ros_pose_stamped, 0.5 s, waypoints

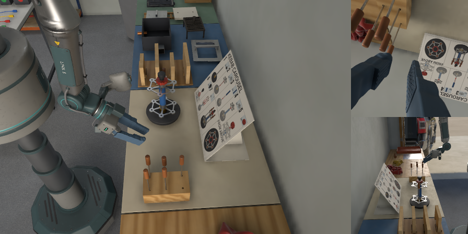R 421 -371 255, 67 -41 -62, 51 86 -1, 28. Base. Camera 281 -894 944, 29 59 -75, 90 -44 1
pose: {position: {x: 0.4211, y: -0.3712, z: 0.2554}, orientation: {x: 0.237, y: 0.867, z: -0.123, w: 0.420}}
gripper: {position: 0.0284}
base: {forward: 0.0000, left: 0.0000, turn_left: 0.000}

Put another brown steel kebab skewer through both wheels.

pose: {position: {x: 0.4060, y: -0.4795, z: 0.2523}, orientation: {x: 0.239, y: 0.867, z: -0.128, w: 0.419}}
base: {forward: -0.0001, left: 0.0003, turn_left: 0.000}
